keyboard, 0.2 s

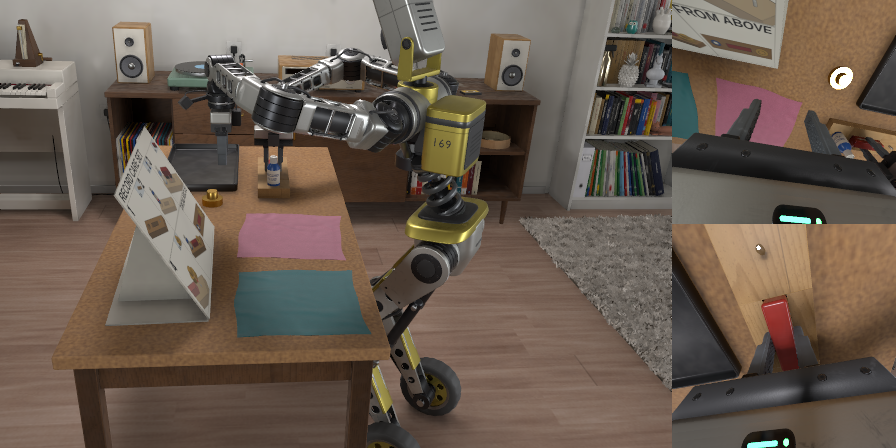R -158 642 1791, 0 100 0, 99 0 11, 27. L -252 504 1477, 0 100 0, -11 0 99, 62. Base. Camera 691, 2 42 91, 100 -5 0

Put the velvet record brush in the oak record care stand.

R> r2 x10
